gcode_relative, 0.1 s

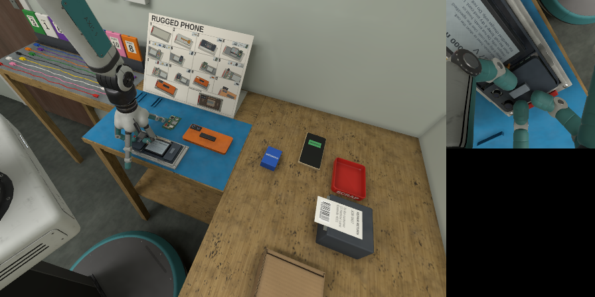R 405 170 21, 0 0 -100, -38 93 0, 24, tips 0 -20 132, 113 -37 129, 12 16 132, -11 16 133, -111 -36 131. Base. Camera 235 -355 604, 47 40 -79, 69 -72 4

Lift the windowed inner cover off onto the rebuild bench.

G91 G1 X0.0 Y0.0 Z0.0 A0.0 B0.0 C0.0 S20.2
M100 (thumb) 0.0 2.6 -0.2
M100 (middle) -1.6 -2.3 0.0
M100 (ring) 1.2 -2.0 -0.2
